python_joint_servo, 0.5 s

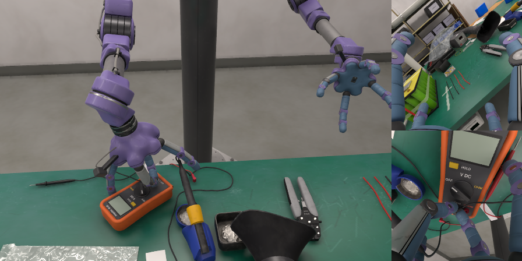R joints 37 12 61 67 -120 -137, 688 -309 58, 3 27 -96, -99 11 0, 1, tips 0 -10 177, 115 0 177, -1 11 177, -116 0 177. L joints -14 31 98 132 -27 7, 626 316 156, 89 -46 -7, -45 -88 13, 195, tips 0 110 179, 110 0 179, 0 -110 179, -110 0 179. Camera 1329 -363 723, -76 20 -62, 25 97 0
right.servo_j([0.639, 0.207, 1.059, 1.162, -2.099, -2.385])
right.gripper.move(0.001)
right.move_thumb(0.000, -0.010, 0.177)
right.move_index(0.115, 0.000, 0.177)
right.move_middle(-0.001, 0.011, 0.177)
right.move_ring(-0.116, 0.000, 0.177)
left.servo_j([-0.236, 0.542, 1.713, 2.307, -0.469, 0.123])
left.gripper.move(0.195)
left.move_thumb(0.000, 0.110, 0.179)
left.move_index(0.110, 0.000, 0.179)
left.move_middle(0.000, -0.110, 0.179)
left.move_ring(-0.110, 0.000, 0.179)

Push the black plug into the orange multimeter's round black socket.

right.servo_j([0.638, 0.184, 1.054, 1.089, -2.086, -2.390])
right.gripper.move(0.000)
right.move_thumb(0.000, 0.008, 0.165)
right.move_middle(0.002, -0.017, 0.157)
left.servo_j([-0.235, 0.541, 1.711, 2.303, -0.470, 0.126])
